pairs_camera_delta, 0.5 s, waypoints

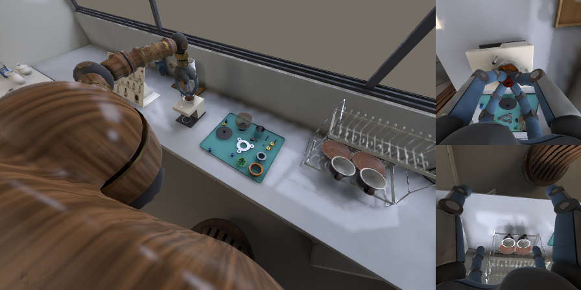R 574 260 248, 0 57 82, -30 -78 55, 195, tips 0 -110 179, 109 0 179, 0 109 179, -109 0 179. L -190 -337 941, 0 57 82, -13 -81 57, 18, tips 0 18 178, 19 0 179, -1 -19 178, -19 0 178. Base. Camera 1656, 0 -57 -82

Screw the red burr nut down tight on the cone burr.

R: middle middle_x=+0 middle_y=+0 middle_z=+0 ring ring_x=+0 ring_y=+0 ring_z=+0 | L: position x=+1 y=+1 z=+0 rotation rx=-0.1 ry=+21.0 rz=+29.5 grip=+5 thumb thumb_x=+0 thumb_y=+3 thumb_z=+0 index index_x=+3 index_y=+0 index_z=+0 middle middle_x=+0 middle_y=-2 middle_z=+0 ring ring_x=-3 ring_y=+0 ring_z=+0 | base forward=+0 left=+0 turn_left=+0.0
